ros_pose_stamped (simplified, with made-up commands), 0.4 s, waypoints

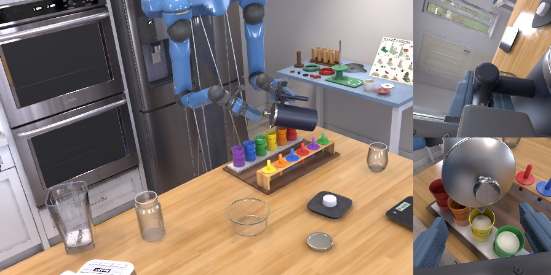R 462 -48 195, 56 63 -53, 80 -58 16, 94. L 560 79 281, 100 0 -10, -9 -18 -98, 24. Base. Camera 2049 -1092 1049, -81 39 -44, 48 87 -11
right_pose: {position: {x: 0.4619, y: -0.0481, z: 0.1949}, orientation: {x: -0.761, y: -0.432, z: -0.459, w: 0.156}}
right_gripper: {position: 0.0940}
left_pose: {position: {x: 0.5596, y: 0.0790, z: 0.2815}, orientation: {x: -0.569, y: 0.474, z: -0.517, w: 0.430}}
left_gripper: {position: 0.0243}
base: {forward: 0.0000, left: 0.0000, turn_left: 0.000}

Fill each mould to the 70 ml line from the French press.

right_pose: {position: {x: 0.4608, y: -0.0483, z: 0.1954}, orientation: {x: -0.761, y: -0.432, z: -0.459, w: 0.156}}
left_pose: {position: {x: 0.5607, y: 0.0770, z: 0.2848}, orientation: {x: -0.557, y: 0.482, z: -0.525, w: 0.425}}
left_gripper: {position: 0.0000}
base: {forward: 0.0001, left: -0.0002, turn_left: 0.000}
